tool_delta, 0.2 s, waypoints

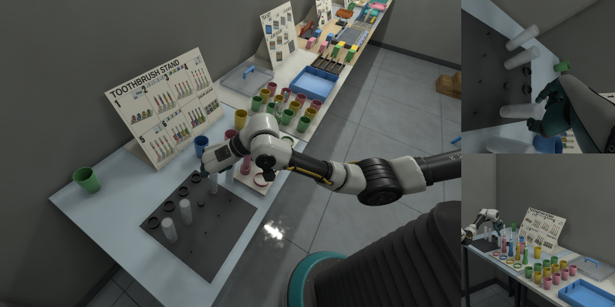R -12 537 379, -14 94 32, -91 0 -41, 18, tips 15 24 125, 15 71 125, 7 43 74, -10 40 66, -22 40 59. Base. Camera 643, 6 76 65, 100 -8 0

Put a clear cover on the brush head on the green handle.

R500500500500500500494t500505500i500496500m500500500r500500500l500500500 B500500500
